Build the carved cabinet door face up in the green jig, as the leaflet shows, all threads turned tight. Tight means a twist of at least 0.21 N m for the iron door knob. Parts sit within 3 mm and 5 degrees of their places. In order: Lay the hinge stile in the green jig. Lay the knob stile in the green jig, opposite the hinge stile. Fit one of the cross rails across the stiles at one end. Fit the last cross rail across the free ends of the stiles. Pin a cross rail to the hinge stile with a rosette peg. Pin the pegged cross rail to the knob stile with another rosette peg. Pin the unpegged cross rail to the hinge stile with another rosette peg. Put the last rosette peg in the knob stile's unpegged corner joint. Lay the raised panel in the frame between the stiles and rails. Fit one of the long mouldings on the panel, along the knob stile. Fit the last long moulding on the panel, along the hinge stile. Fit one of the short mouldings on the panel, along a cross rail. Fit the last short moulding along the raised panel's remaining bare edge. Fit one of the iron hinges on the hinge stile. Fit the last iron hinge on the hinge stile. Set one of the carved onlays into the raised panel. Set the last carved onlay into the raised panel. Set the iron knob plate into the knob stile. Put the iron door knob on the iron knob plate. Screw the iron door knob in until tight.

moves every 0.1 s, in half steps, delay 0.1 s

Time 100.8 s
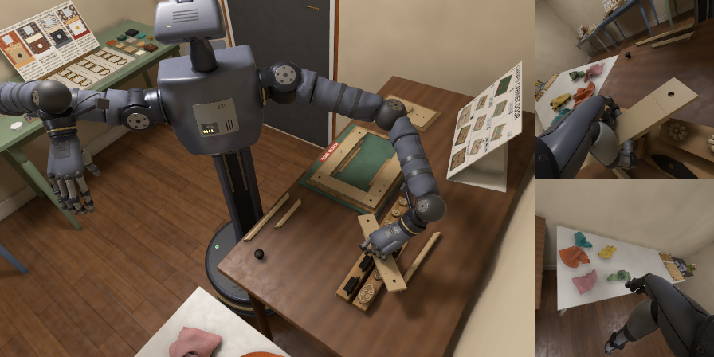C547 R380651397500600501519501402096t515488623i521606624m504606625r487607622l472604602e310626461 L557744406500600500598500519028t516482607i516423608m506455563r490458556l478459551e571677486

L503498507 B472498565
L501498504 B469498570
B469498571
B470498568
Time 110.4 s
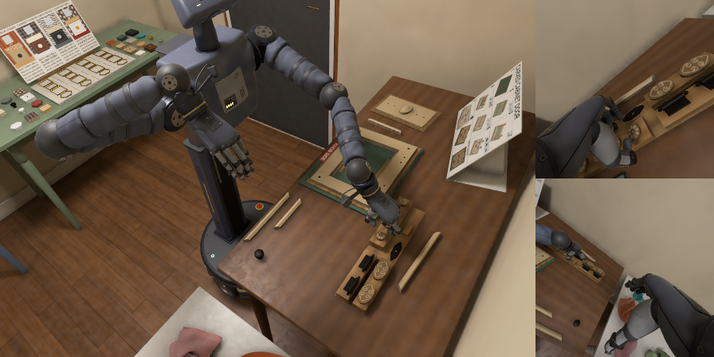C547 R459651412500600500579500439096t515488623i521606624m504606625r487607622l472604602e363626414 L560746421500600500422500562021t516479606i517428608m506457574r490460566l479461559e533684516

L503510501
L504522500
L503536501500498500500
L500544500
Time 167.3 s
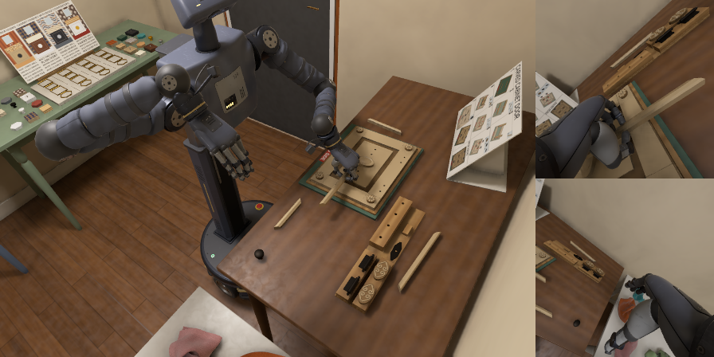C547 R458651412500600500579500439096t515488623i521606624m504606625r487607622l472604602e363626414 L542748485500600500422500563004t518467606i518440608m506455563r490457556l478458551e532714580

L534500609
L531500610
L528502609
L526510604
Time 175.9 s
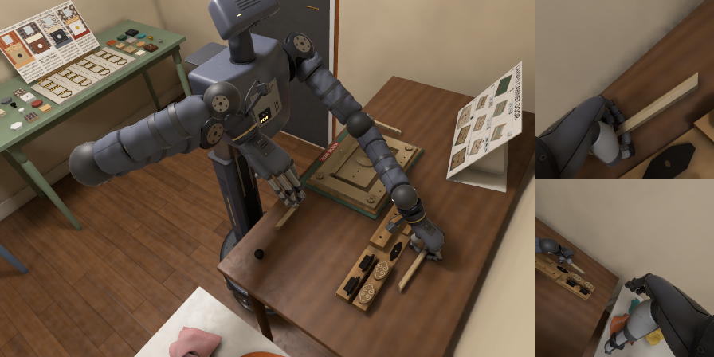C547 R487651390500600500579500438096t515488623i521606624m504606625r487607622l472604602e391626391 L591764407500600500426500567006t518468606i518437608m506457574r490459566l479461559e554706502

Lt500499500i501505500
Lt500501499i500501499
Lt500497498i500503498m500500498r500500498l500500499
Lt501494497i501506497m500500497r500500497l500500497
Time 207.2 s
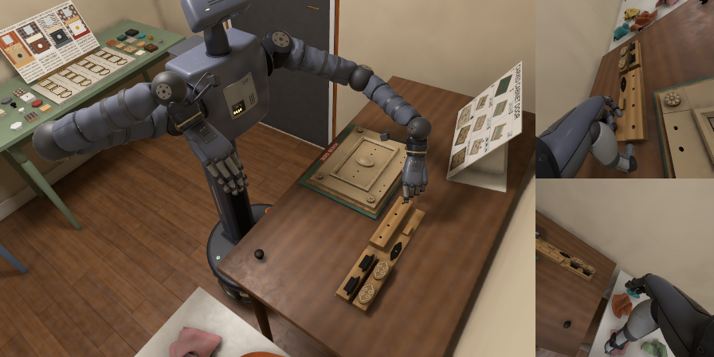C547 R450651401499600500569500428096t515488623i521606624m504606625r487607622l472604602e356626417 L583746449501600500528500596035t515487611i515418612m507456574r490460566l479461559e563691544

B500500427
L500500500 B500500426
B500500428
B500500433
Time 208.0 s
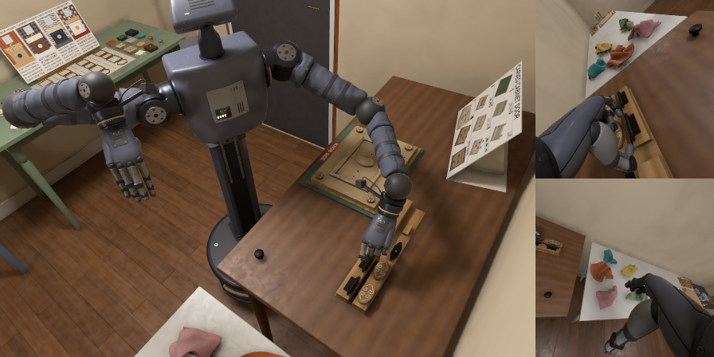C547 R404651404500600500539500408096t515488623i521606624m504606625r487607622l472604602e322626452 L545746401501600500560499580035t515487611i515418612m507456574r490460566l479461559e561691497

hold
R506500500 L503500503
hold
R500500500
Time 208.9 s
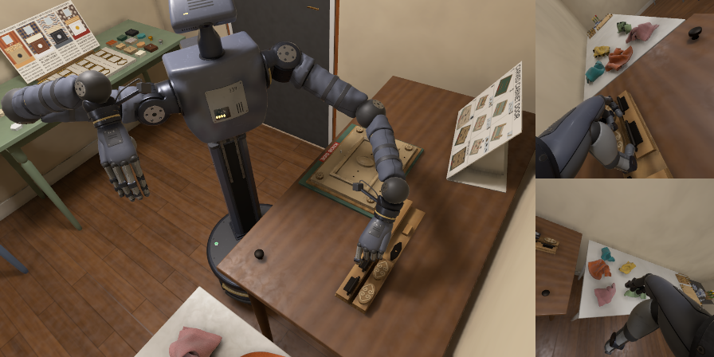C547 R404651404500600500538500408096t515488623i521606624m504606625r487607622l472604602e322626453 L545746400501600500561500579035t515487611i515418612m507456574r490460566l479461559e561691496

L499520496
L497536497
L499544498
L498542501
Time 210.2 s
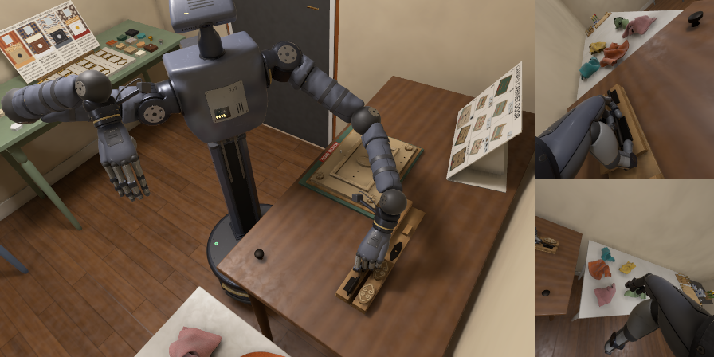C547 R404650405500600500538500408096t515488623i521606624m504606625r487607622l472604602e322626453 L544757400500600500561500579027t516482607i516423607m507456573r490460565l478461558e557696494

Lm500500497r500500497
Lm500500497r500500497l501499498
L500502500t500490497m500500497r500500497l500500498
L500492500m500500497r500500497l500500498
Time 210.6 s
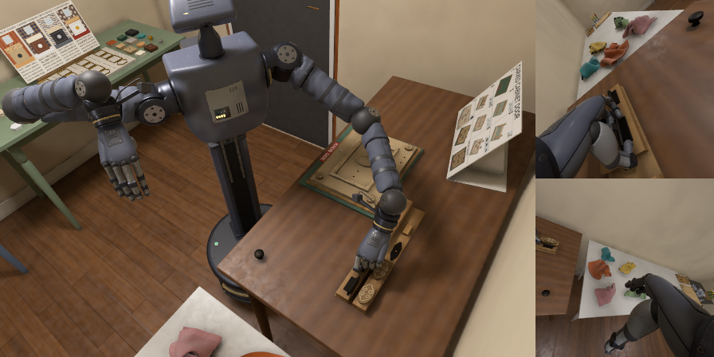C547 R404651404500600500538500408096t515488623i521606624m504606625r487607622l472604602e322626453 L544757400500600500561500579027t517482607i517423608m507456569r490460561l479460555e557696494

L501480502
L501474502m500500497r500499497l500499498
L501476504
L508468520m500500497l500499498
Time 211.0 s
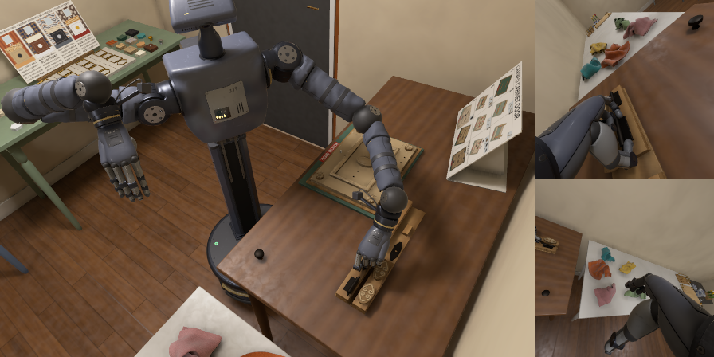C547 R404651404500600500538500408096t515488623i521606624m504606625r487607622l472604602e322626453 L544754400500600500561500579027t517482607i517423608m507456566r491459558l479460553e558694495

L518460545m500499498r499499499
L529468573
L537482593e542478591
L540490602r500499499l500499499
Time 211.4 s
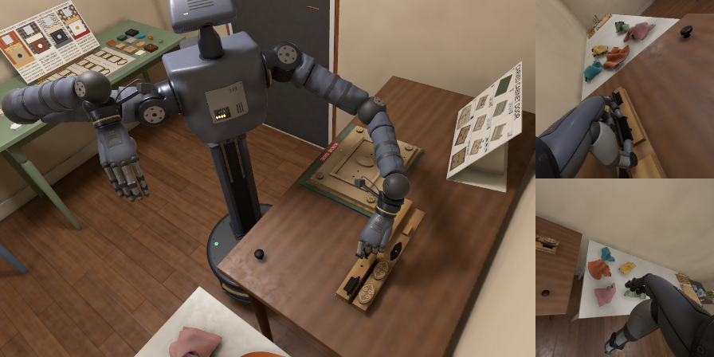C547 R404651404500600500538500408096t515488623i521606624m504606625r487607622l472604602e322626453 L549747411500600500561500579027t517482607i517423608m507455563r490458557l478459551e566691509

L541496604
L538500603
L540500602500500500500
L540500602
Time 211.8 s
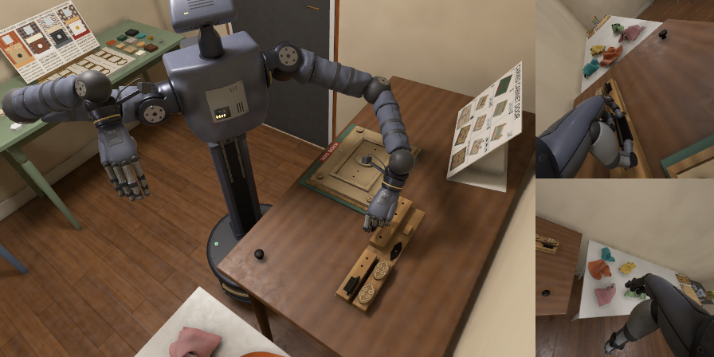C547 R404651404500600500538500408096t515488623i521606624m504606625r487607622l472604602e322626453 L557746433500600500561500579027t517482607i517423608m507455563r490458556l478458551e572684531

L541500604
L539500605
L538500603
L537504595
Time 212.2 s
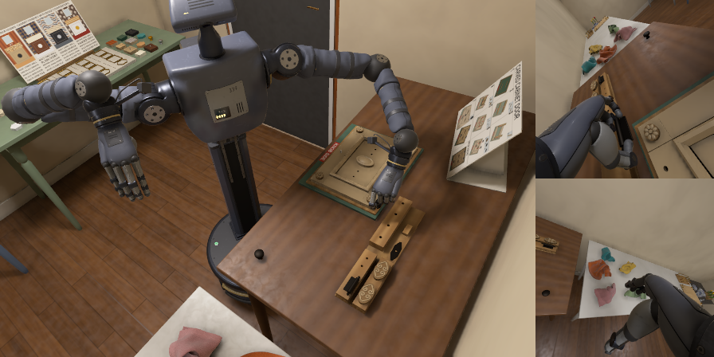C547 R404650404500600500538500408096t515488623i521606624m504606625r487607622l472604602e322626453 L566746455500600500561500579027t517482607i517423608m507455563r490458556l478458551e573672549

L533508584
L523514558
L512520532
L504514511
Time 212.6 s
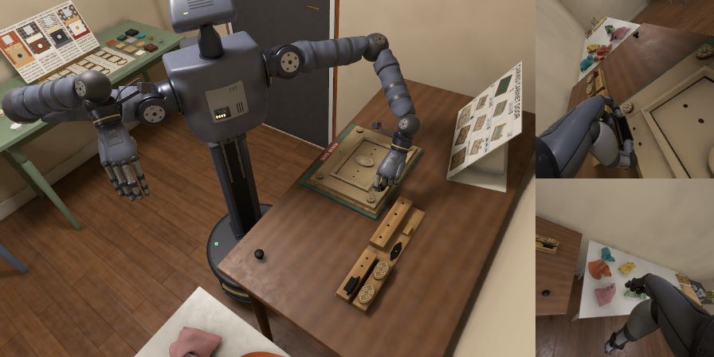C547 R404650405500600500538500408096t515488623i521606624m504606625r487607622l472604602e322626453 L572749471500600500561500579027t517482607i517423608m507455563r490458556l478458551e573664556

hold
hold
hold
hold
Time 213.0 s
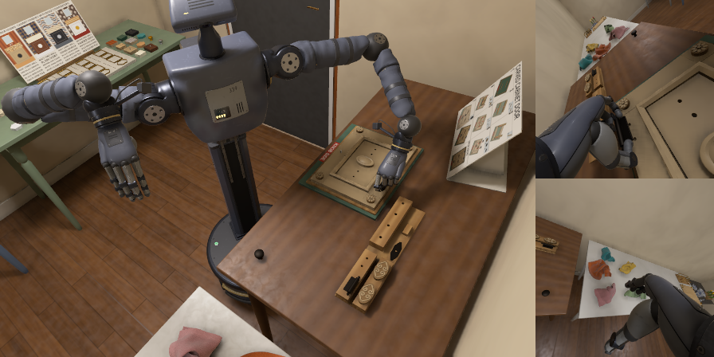C547 R404650404500600500538500408096t515488623i521606624m504606625r487607622l472604602e322626453 L572750471500600500561500579027t517482607i517423608m507455563r490458556l478458551e573665556

L500500500
L500504500
L501506502
L499506503
L499506503497498499500
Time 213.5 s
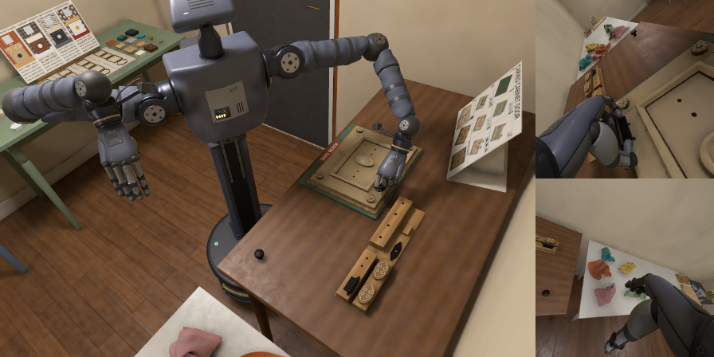C547 R404651404500600500538500408096t515488623i521606624m504606625r487607622l472604602e322626453 L572751472500600500561500579027t517482607i517423608m507455563r490458556l478458551e573665555

L500508500
L500508500500500500500
L500508500
L500508500
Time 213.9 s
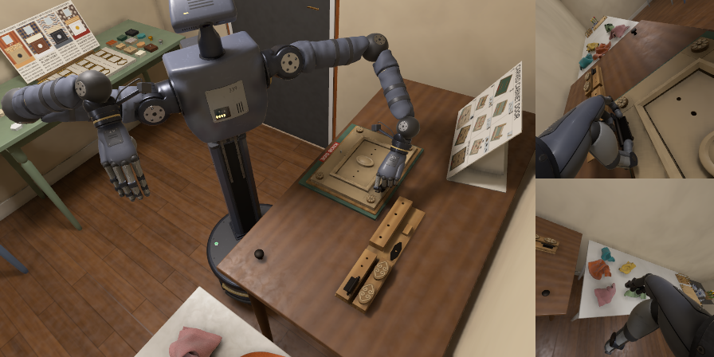C547 R404650404500600500538500408096t515488623i521606624m504606625r487607622l472604602e322626453 L572753472500600499560500580027t517482607i517423608m507455563r490458556l478458551e572666555

L500508500
L500510500
L500510500
L498510501
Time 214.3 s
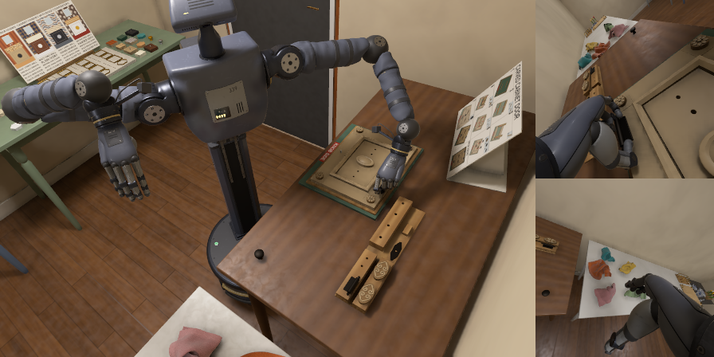C547 R404650404500600500538500408096t515488623i521606624m504606625r487607622l472604602e322626453 L572755471500600499560500580027t517482607i517423608m507455563r490458556l478458551e572667555

L500506500
L500502500
hold
hold
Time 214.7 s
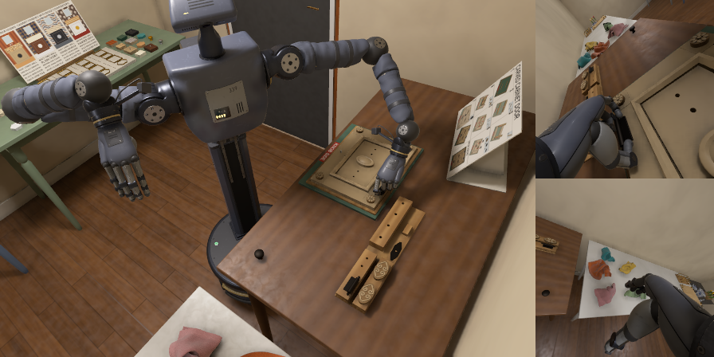C547 R404650404500600500538500408096t515488623i521606624m504606625r487607622l472604602e322626453 L572756471500600499560500580027t517482607i517423608m507455563r490458556l478458551e572668555

Lt499495499i500506499
L500496500t500501500i500501500
L500492500i500498500
L500486500t500503501i500497502
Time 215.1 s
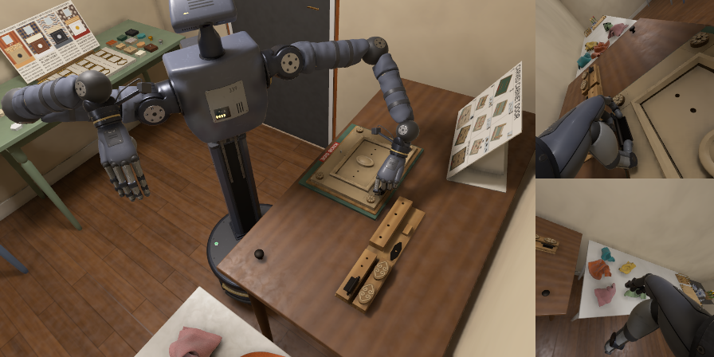C547 R404651404500600500538500408096t515488623i521606624m504606625r487607622l472604602e322626453 L572755471500600499560500580028t516482607i516423608m507455563r490458556l478458551e572667555

L498474501t499505504i499496504m500500501r500500501l500500501
L497464493m500501505r500500503l500502504
L483464462m500500506r500501504l500501503
L468472429m500500506r500502507l500501504
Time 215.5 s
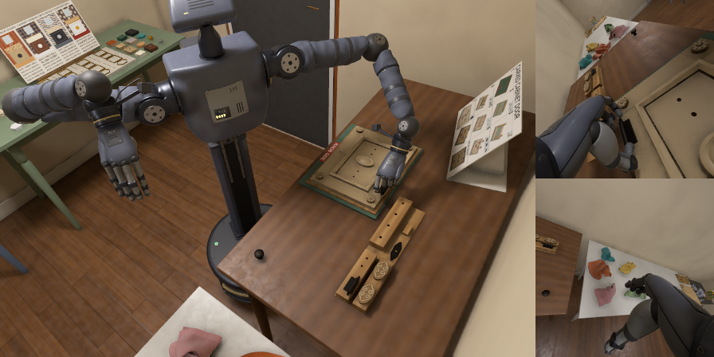C547 R404650405500600500538500408096t515488623i521606624m504606625r487607622l472604602e322626453 L572750470500600500560500580034t516487611i516419612m507456566r490458558l478459553e573666555

L457484407m500500506r500500504e505554448
L453494398r500500504l501502504
L453498396m499501503r500500502
L453500398r500501503l501501503
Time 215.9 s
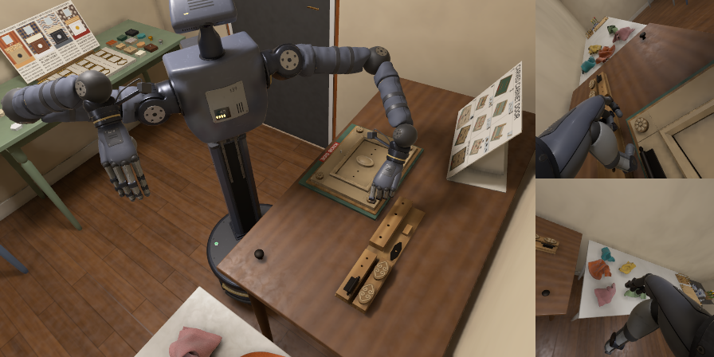C547 R404651404500600500538500408096t515488623i521606624m504606625r487607622l472604602e322626453 L562747450500600500561500580034t515487611i516419612m507456573r490459564l478461557e573679541

L452498399m500500501
L451498397
L453498396
L453498398
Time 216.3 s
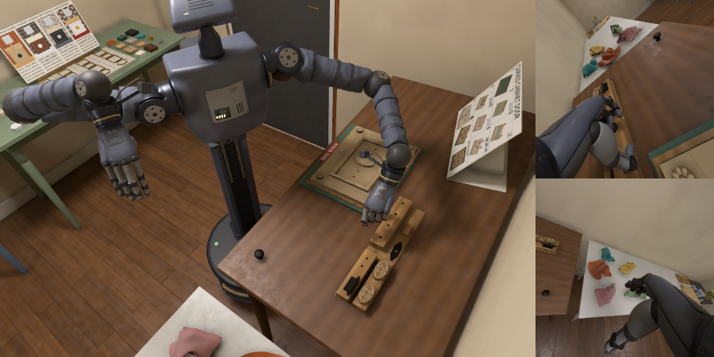C547 R404650405500600500538500408096t515488623i521606624m504606625r487607622l472604602e322626453 L552747429500600500561500580034t515487611i515419612m506456574r490460566l479461559e570689521

L452498399500502500500
L452498399e464512398
L452500399
L453498398
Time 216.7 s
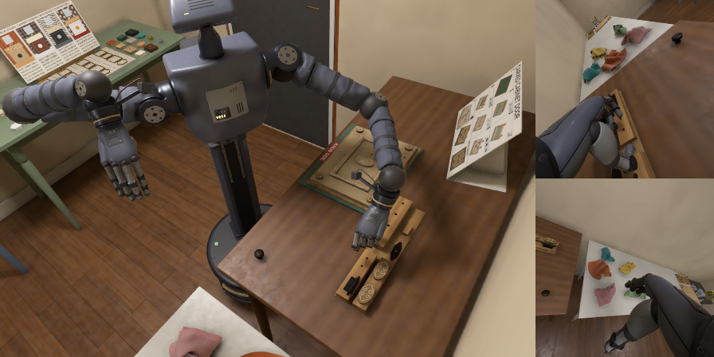C547 R404650404500600500538500408096t515488623i521606624m504606625r487607622l472604602e322626453 L542746407500600500561500579034t515487611i515419612m506456574r490460566l479461559e562692500

L455500402
L457498407
L466498430
L477498453
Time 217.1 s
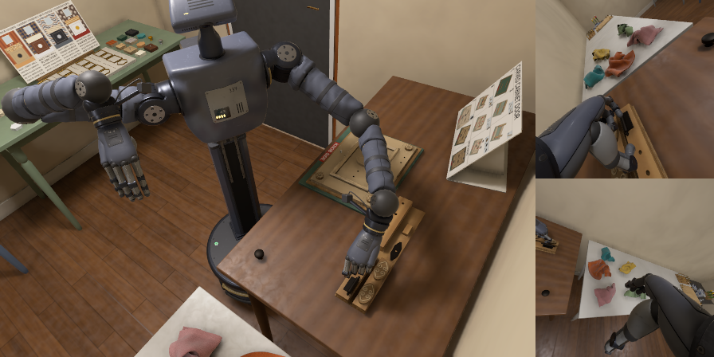C547 R404651404500600500538500408096t515488623i521606624m504606625r487607622l472604602e322626453 L532746386500600500561500579034t515487611i515419612m506456574r490460566l479461559e550691481

L491500478
hold
L502500499500500500500
hold
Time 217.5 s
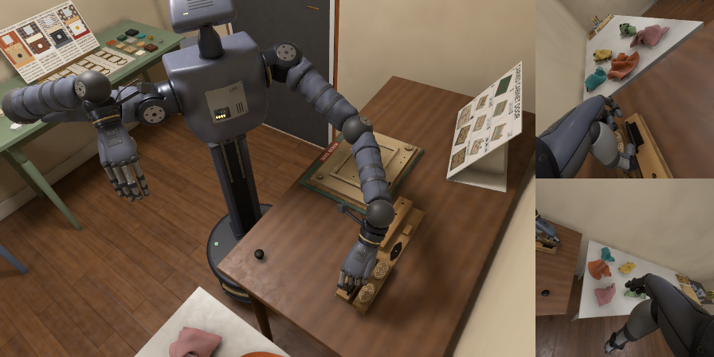C547 R404650404500600500538500408096t515488623i521606624m504606625r487607622l472604602e322626453 L531746382500600500561500579034t515487611i515419612m506456574r490460566l479461559e547691477

hold
hold
Le494512502
Le486524501
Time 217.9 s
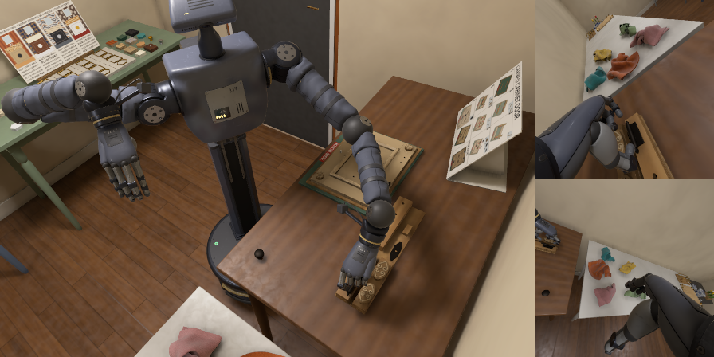C547 R404651404500600500538500408096t515488623i521606624m504606625r487607622l472604602e322626453 L531746382500600500561500579034t515487611i515419612m506456574r490460566l479461559e546692477

Le479530502
L500500500e476530499
Le471530498
Le471528496
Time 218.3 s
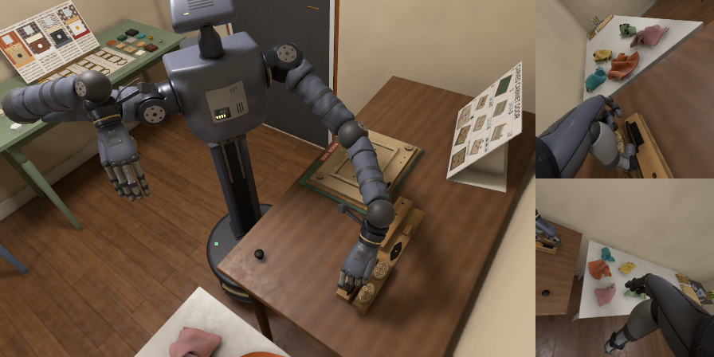C547 R404651404500600500538500408096t515488623i521606624m504606625r487607622l472604602e322626453 L531746382500600500561500579034t515487611i515419612m506456574r490460566l479461559e541698477

Le468526495
Le467524493
Le465522492
Le467520493
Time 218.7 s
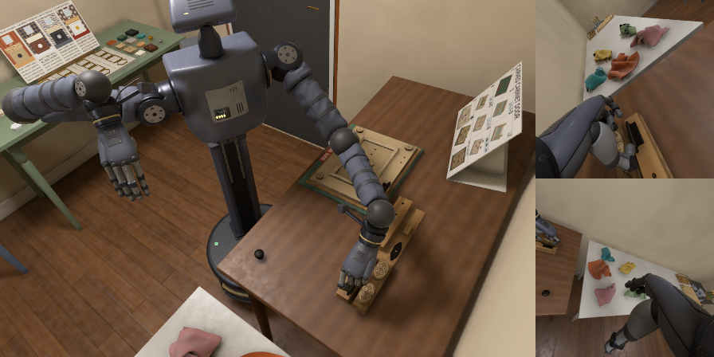C547 R404650404500600500538500408096t515488623i521606624m504606625r487607622l472604602e322626453 L531746382500600500561500579034t515487611i515419612m506456574r490460566l479461559e535703476

L498500501
hold
hold
L503510501
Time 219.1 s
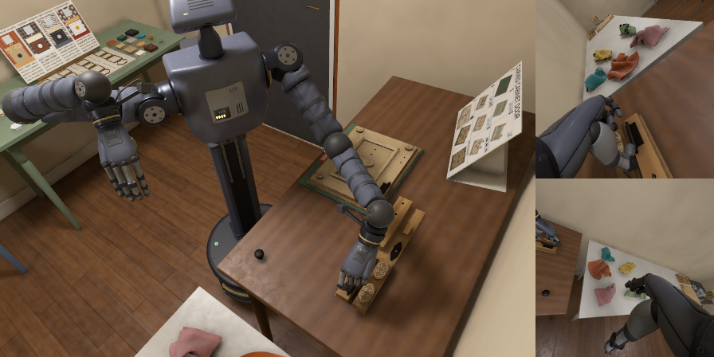C547 R404651404500600500538500408096t515488623i521606624m504606625r487607622l472604602e322626453 L530746382500600500561500579034t515487611i515419612m506456574r490460566l479461559e532705476

L502522499
L500536500
L498542501
L498538501
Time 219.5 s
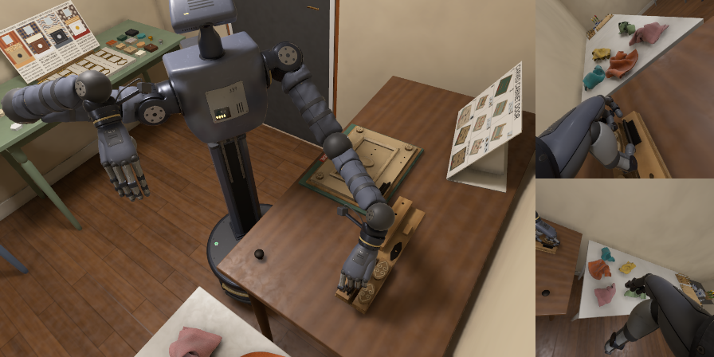C547 R404651404500600500538500408096t515488623i521606624m504606625r487607622l472604602e322626453 L531752382500600500561500579034t515487611i515419612m506456574r490460566l479461559e531706476

L500528500t501496496i501504496
L502516499t501496495
L500508500t500496496i500504496
L500504500t500496499i500503499
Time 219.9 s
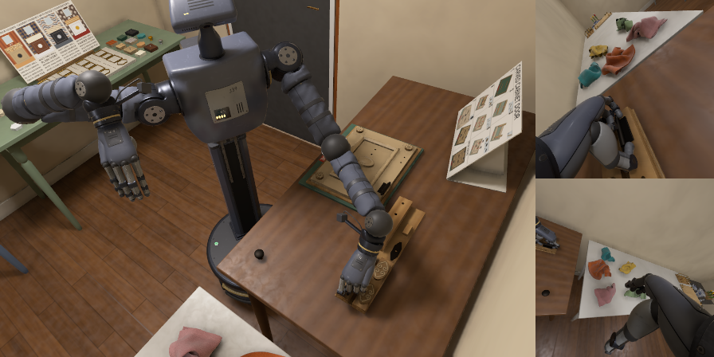C547 R404650404500600500538500408096t515488623i521606624m504606625r487607622l472604602e322626453 L531757382500600500561500579029t516484607i516423608m506456574r490460566l479461559e530706475

L501506502t500495500i500505500
Lt500498500i500502500
Lt500495498i501505498m500500498r500500498l500500499
Lt501491498i502509497m500500497r500500497l500500497
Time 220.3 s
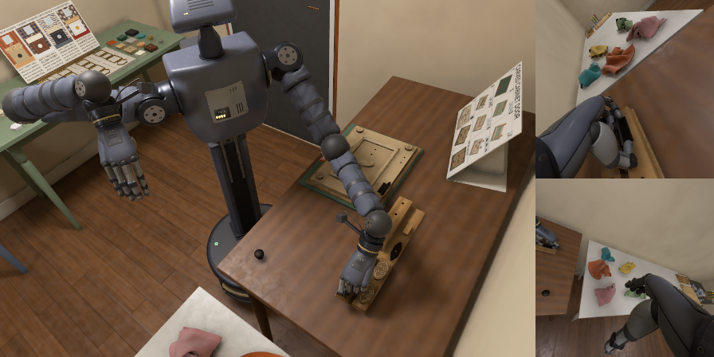C547 R404650405500600500538500408096t515488623i521606624m504606625r487607622l472604602e322626453 L531757382500600500561500579027t516483607i516423608m506456574r490460566l479461559e530706475

Lt501489498i502510497m500500497l501500497
Li501511497m500500497r500500497
Lm500500497r500500497l501499498
L500502500m500500497l500499498
